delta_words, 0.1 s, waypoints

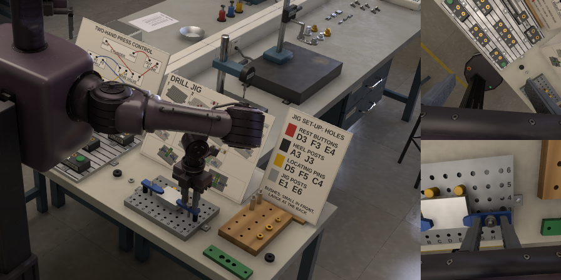R 39 1191 1406, 0 100 0, 80 0 -60, 29. L -411 821 1695, 0 100 0, 99 0 14, 110. Base. Camera 1274, 5 57 82, 100 -8 0

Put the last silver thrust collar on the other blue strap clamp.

R up 10 cw 1 L down 1 tipaway 0 B500500500
